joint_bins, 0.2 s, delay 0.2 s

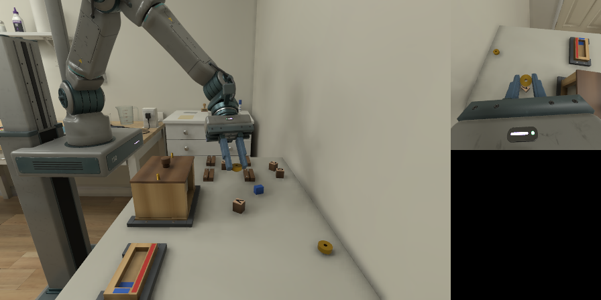R joints 38 39 26 103 -87 50 -59, 586 -317 124, 19 -68 -71, -96 -27 0, 25. Torso joints 529. Base. Camera 564 -781 316, -1 95 -32, 100 1 1

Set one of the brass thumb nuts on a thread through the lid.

135 109 125 151 132 125 137 1 128 128 128 128
